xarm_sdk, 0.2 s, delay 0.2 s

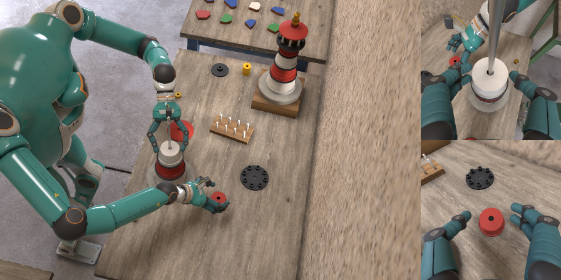R 640 -89 71, 60 49 -64, 64 -77 0, 69, tips 0 -44 145, 12 43 147, -12 42 147. L 461 -30 201, 25 -71 -66, -94 -34 0, 67, tips 0 42 145, 12 -40 147, -12 -44 147. Base. Camera 730 -881 1504, -9 57 -82, 97 22 4
right.set_servo_cartesian([639.5, -88.8, 70.7, 179.8, -50.5, 39.6])
right.set_gripper_position(467)
right.move_thumb(0.0, -43.9, 145.3)
right.move_index(11.5, 42.5, 146.6)
right.move_middle(-11.5, 42.4, 146.5)
left.set_servo_cartesian([460.9, -30.5, 200.6, 179.6, -48.8, -69.8])
left.set_gripper_position(450)
left.move_thumb(0.0, 41.9, 145.4)
left.move_index(11.5, -40.4, 146.7)
left.move_middle(-11.5, -43.6, 146.7)
base.move(0.0, 0.0, 0.0)

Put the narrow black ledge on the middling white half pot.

right.set_servo_cartesian([639.5, -88.7, 71.1, 179.8, -50.5, 39.6])
right.set_gripper_position(472)
right.move_thumb(0.0, -44.3, 145.3)
right.move_middle(-11.5, 43.3, 146.5)
left.set_servo_cartesian([448.5, 4.7, 234.2, 179.6, -48.8, -69.8])
left.set_gripper_position(485)
left.move_thumb(0.0, 44.9, 145.4)
left.move_index(11.5, -44.4, 146.7)
left.move_middle(-11.5, -44.6, 146.7)
base.move(0.1, 0.0, 0.0)
